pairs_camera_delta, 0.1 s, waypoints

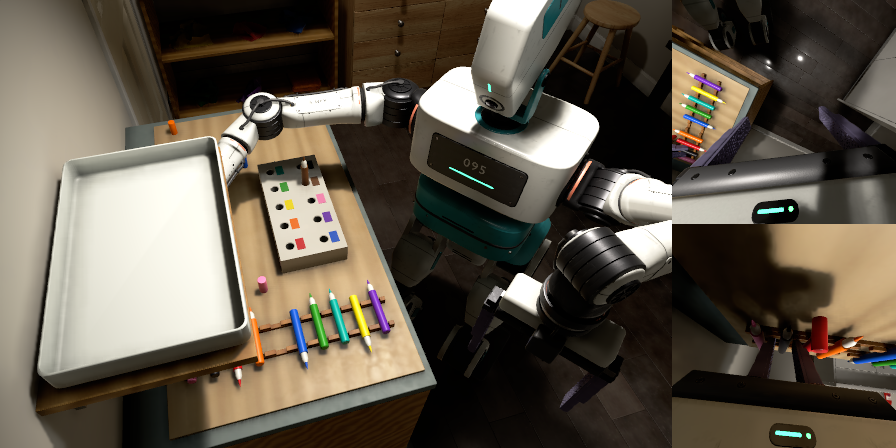R -251 248 962, 20 98 0, 96 -20 17, 31. L 260 206 672, 0 64 77, 79 47 -39, 128. Base. Camera 929, 0 -64 -77

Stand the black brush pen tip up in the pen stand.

R: position x=+0 y=-1 z=+0 rotation rx=-0.6 ry=+0.3 rz=-0.2 grip=-31
